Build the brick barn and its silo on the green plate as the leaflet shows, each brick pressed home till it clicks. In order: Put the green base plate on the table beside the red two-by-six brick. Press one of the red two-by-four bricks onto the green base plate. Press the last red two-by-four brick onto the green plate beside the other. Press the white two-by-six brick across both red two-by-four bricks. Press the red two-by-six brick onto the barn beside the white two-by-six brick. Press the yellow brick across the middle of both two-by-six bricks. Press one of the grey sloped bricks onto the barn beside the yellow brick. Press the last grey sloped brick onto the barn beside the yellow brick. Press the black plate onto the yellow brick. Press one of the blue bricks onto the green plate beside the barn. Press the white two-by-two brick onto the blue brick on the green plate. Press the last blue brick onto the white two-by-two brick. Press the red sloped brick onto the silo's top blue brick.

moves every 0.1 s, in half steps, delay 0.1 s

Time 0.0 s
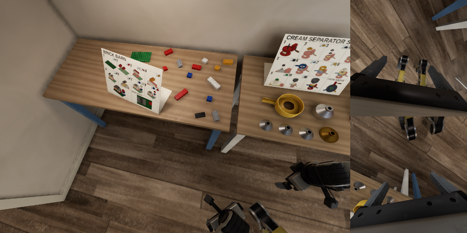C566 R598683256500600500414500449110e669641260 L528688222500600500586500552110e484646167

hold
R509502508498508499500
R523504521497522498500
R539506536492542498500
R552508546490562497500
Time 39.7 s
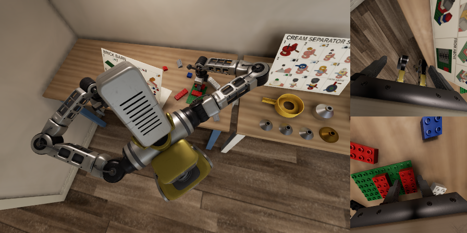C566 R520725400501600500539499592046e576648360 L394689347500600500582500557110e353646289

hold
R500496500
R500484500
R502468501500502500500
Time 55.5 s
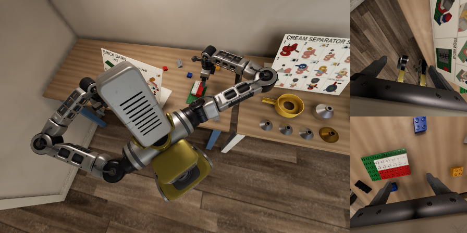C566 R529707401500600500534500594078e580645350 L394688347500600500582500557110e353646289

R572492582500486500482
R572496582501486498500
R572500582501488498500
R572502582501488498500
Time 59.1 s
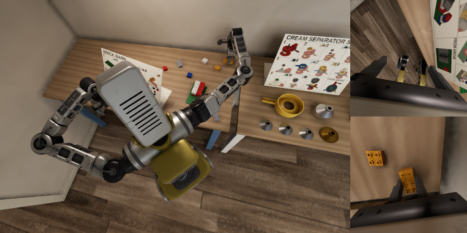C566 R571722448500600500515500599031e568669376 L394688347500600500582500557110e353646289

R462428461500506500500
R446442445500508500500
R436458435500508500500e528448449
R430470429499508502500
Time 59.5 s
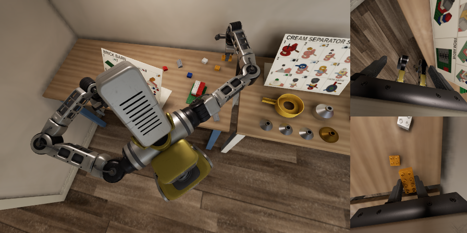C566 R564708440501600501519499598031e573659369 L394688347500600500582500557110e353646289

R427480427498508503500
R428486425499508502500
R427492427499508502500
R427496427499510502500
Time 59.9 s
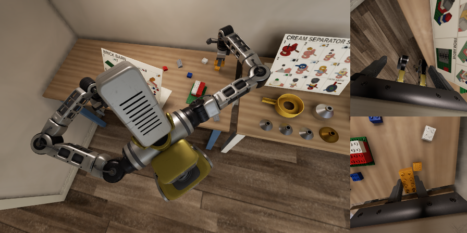C566 R549702425501600501525499597031e578650359 L394688347500600500582500557110e353646289

R426500428499510502500
R426502428499508502500
R427508427499508502500
R429514428499508502500
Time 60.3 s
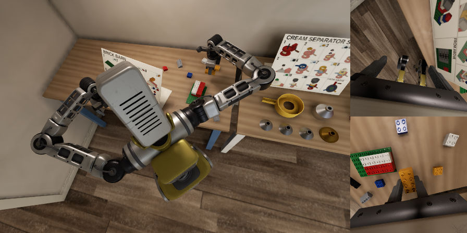C566 R533702409501600500531500595031e579646353 L394688347500600500582500557110e353646289

R432522433499508502500
R440530443499506502500
R460532462499506502500
R479532481
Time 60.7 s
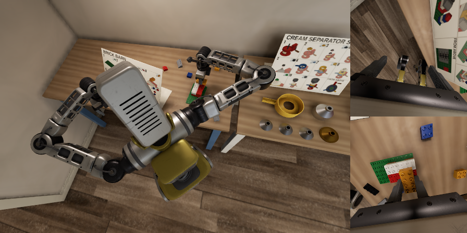C566 R519706395500600500536500593031e578646354 L394688347500600500582500557110e353646289

R491520491
hold
hold
hold
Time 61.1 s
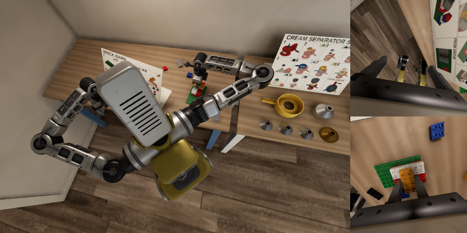C566 R516711392500600500538500593031e578647356 L394688347500600500582500557110e353646289

R499510502
R499520502
R496516502501498498500
hold
R498502499500500500500
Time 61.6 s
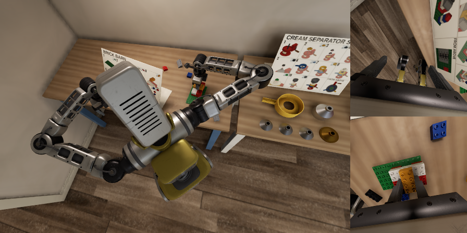C566 R516713393500600500537500593031e578648357 L394688347500600500582500557110e353646289

R502502497
R504502498
R506502499
R503502502
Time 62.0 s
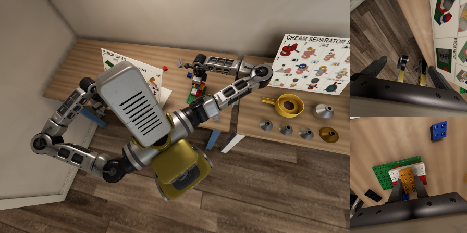C566 R516713392500600500537500593031e578647356 L394688347500600500582500557110e353646289

R499502504
R498510503
R498518499
R500524497
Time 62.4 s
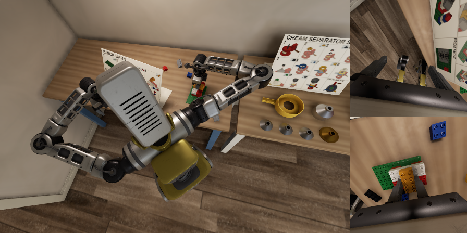C566 R516713393500600500537500593031e578648357 L394688347500600500582500557110e353646289

R500528497
hold
hold
hold
R500512497
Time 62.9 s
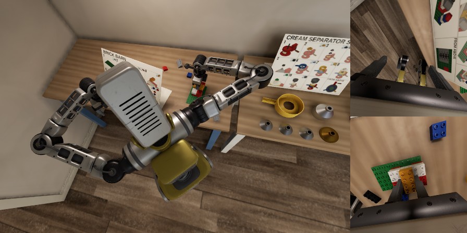C566 R516714393500600501537499593031e578647357 L393688347500600500582500557110e353646289

R500504497497500500515e502508501
R500502497
hold
R500498500
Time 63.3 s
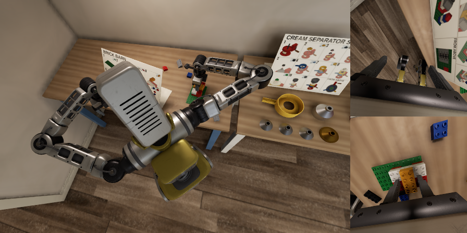C566 R516714393500600500537500593046e578648357 L394688347500600500582500557110e353646289

R500496500
R500480500
R498460506
R484450533500494500500
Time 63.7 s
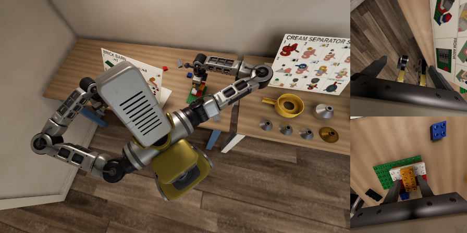C566 R516712393500600500537500593046e578648356 L394688347500600500582500557110e353646289

R469452561500488500514
R459464583500480500500
R453478594500476500526
R450492599500474500500e412612602
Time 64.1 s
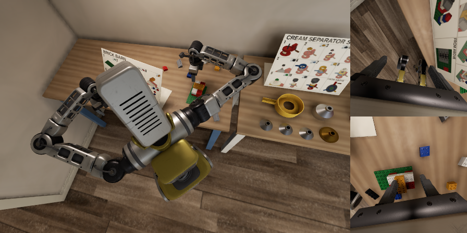C566 R511703404500600500529500596060e573660369 L394688347500600500582500557110e353646289

R447500600500474500514e408572582
R447502600501472498500e414526567
R447508600501472498500e419500556
R448514602503472500500e421484550
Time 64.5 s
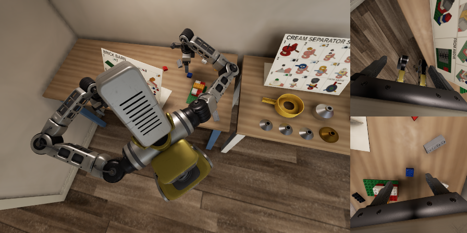C566 R499702427500600499508501600087e554676388 L394688347500600500582500557110e353646289

R449520601503472500500e425478540
R456532594503472500500e429484531
R464544580504474501500e434502524
R478550553504482501500e459510513
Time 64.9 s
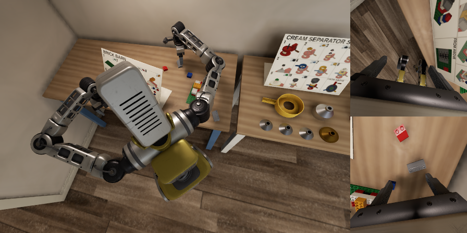C566 R488707447500600498488502599087e537673397 L394688347500600500582500557110e353646289

R488544528503488500500e479510505
R496526512e496506499
Re500502500
hold
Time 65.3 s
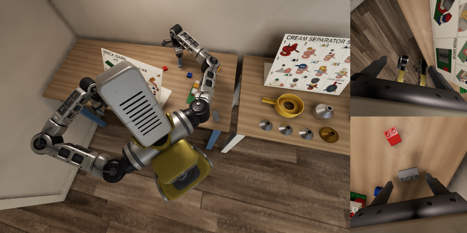C566 R486715453500600500480500598087e531675399 L394688347500600500582500557110e353646289

hold
R501520498
R501542498
R500548500
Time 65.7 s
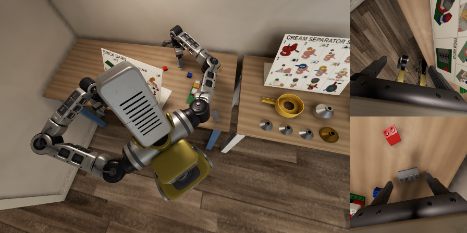C566 R486717452500600500480500598087e532675399 L394688347500600500582500557110e353646289

R500538500
R500526500
R500518500
hold
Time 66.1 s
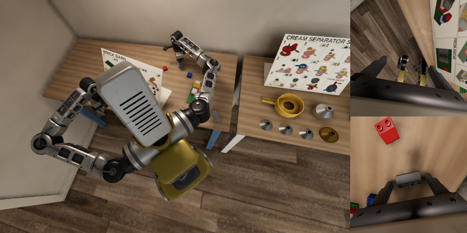C566 R486725452500600500480500598087e532678398 L394688347500600500582500557110e353646289

hold
R500500500500500500460
R500502500500500500460
R500502500500500500460
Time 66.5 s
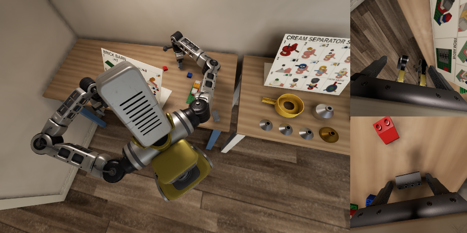C566 R486725452500600500480500598073e532679398 L394688347500600500582500557110e353646289

R500502500500500500460
R500502500500500500490
R500502500500500500490
R500502500500500500490
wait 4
R500484500 L490500483500494500500
R501464498500504500500 L478502465500486500500
R504438491500522500500 L463504445500476500500
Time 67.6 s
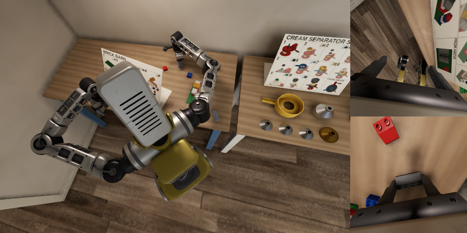C566 R486725452500600500480500598063e532678398 L393688346500600500581500558110e353646288

R511424481500542500500 L455504429500470500500
R524424463500562500500 L450504418500468500500
R537432448500576500500 L448504414500466500500
R545448436500584500500e567478474 L446506413500466500500
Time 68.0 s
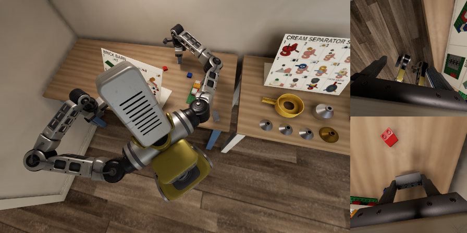C566 R488710448500600500509500600063e536674397 L384689332500600500568500574110e348649271

R549464427500586500500 L445506415498466499500
R551476421497586500500 L445504415497466500500
R552484419497584500500 L446504413499466502500
R552490419498584499500 L446506413500466500500
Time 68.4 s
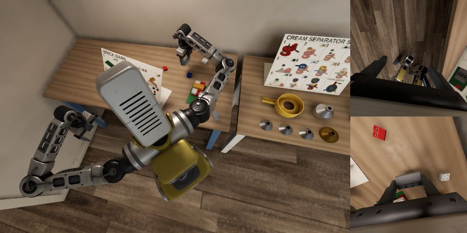C566 R498701433500600501565499576063e552670390 L372690314500600500547500588110e348655248

R553496418498586499500 L444506412500466500500
R553502418497586500500 L443506414499466502500
R552508419499584502500 L445504415497466500500
R548516424499582502500 L447504419498466499500
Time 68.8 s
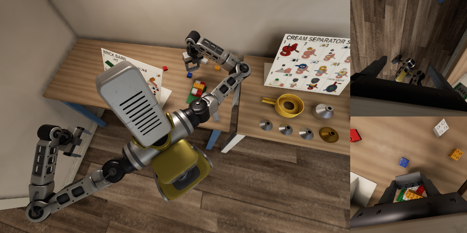C566 R510700416500600500597500523063e567666378 L360692295500600501523499597110e355663227

R544524433499578502500 L452504425500470500500e542532447
R531530453498560499500 L463504442499478502500e530524465
R517530473498538499500 L474502460499486502500e521510473
R507520490500518500500 L487502481499492502500
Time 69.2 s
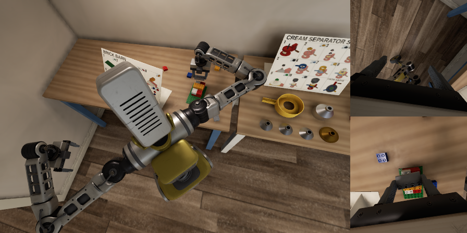C566 R519705402500600500595500470063e578660362 L350692279500600501501499600110e364669216

L496500492
R500500500500500500500
R499500502
R499502502
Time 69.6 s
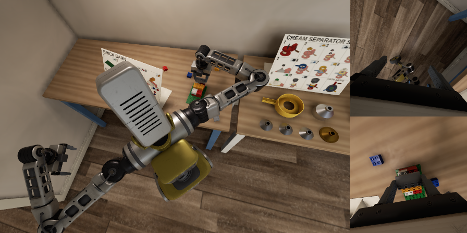C566 R520707401500600500593500462063e579659359 L348693276500600500498500600110e365669214

R500512503
R500522500
R500526497
R498522496497500500500
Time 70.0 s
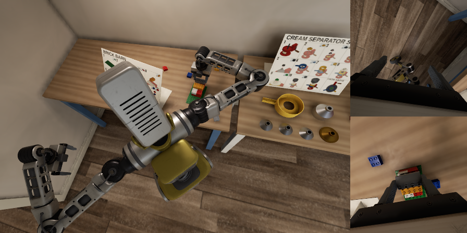C566 R519710401500600500593500462063e579659360 L349692276500600500498500600110e365669214

R500516497
R498510499500500500500
R498504499
R496502499
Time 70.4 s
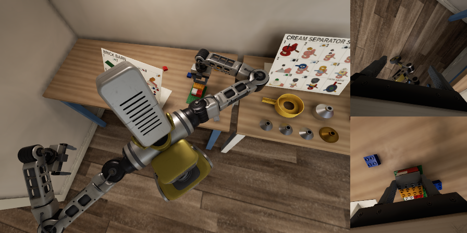C566 R519713400500600499593500462063e579659359 L349692276500600500498500600110e365669214

R500500497
R504502498
R503510500
R502518501
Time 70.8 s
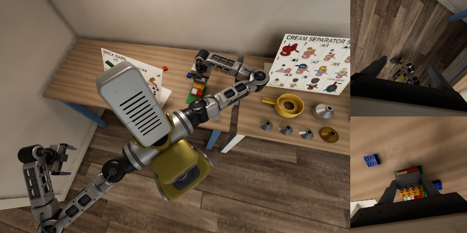C566 R519713400500600500593500462063e579659359 L349693276500600500498500600110e365669214

R499522502
R499526502
R499524502
L500500503
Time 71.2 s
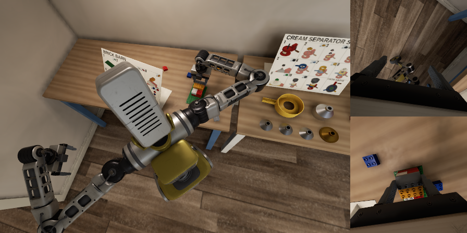C566 R519714400500600500593500462063e579658359 L348693276500600500498500600110e365669214

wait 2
R500512503
R500504503500500500515
R500502503
R500498500
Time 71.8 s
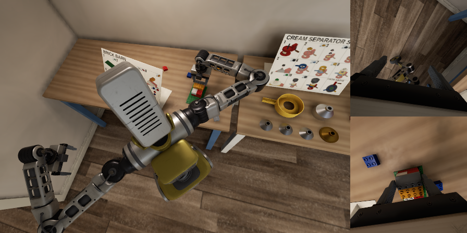C566 R519715400500600500593500462078e579659359 L349693277500600500498500600110e365669214

hold
R500496500
R500482500
R498464499
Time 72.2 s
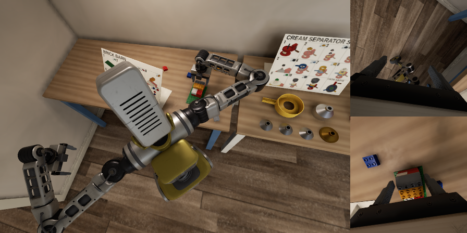C566 R519714400500600500593500462078e579658359 L349693277500600500498500600110e365669214

R486446492500502500500
R470436484500508500500
R445448471500514500500
R426468460500518500500
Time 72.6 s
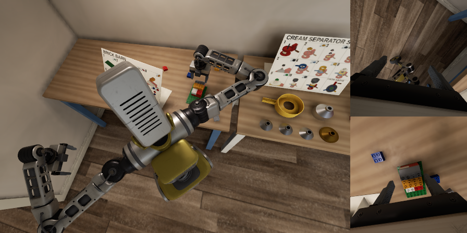C566 R516704398500600500592500460078e577660362 L349693277500600500498500600110e365669214

R421490456498520499500
R428506459498518499500
R447518470500514500500
R468524483500510500500
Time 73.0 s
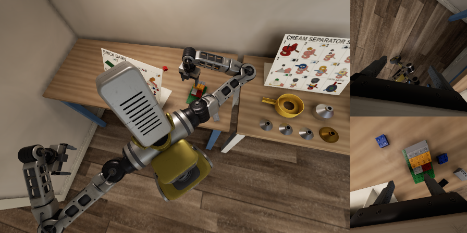C566 R501700390500600500585500448078e568666376 L349693277500600500498500600110e365669214

hold
R497506498
hold
hold
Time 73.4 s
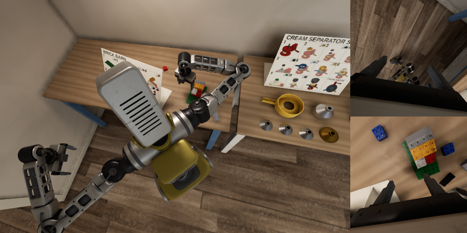C566 R496703388500600500583500444078e565668379 L349693277500600500498500600110e365669214

hold
B500500495
B500500485
B500500473
B500500462
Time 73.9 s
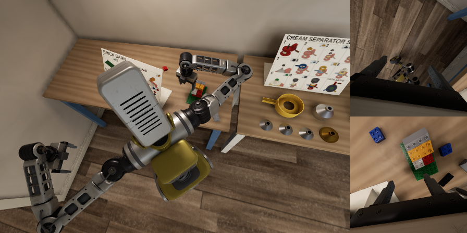C566 R499703387500600500581500442078e567668378 L348693280500600500501500600110e364669216

R503500499500502500500 L501500503 B500500452
B500500444
B500500436
B500500430
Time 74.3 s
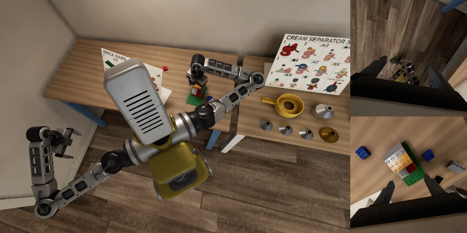C566 R514703382500600500571500430078e579668364 L349693299500600500516500599110e355669231

B500500425
L499500502500502500500 B500500422
B500500420
B500500420
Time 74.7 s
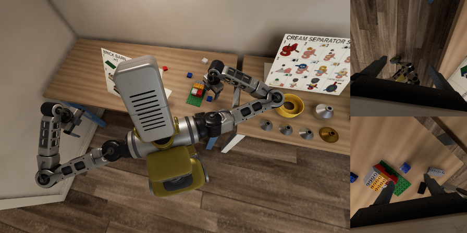C566 R535703370500600500554500416078e593668339 L355693327500600500538500592110e346669259

B500500422
B500500426
B500500430
L500500498 B500500436
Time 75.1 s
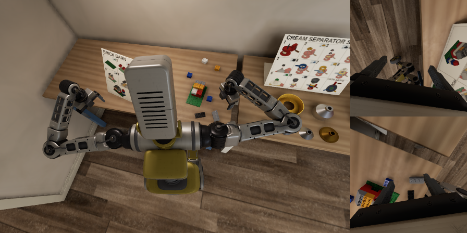C566 R553703354500600500533500406078e602668309 L368693353500600500558500581110e344669289

B500500444
B500500453
B500500462
B500500472
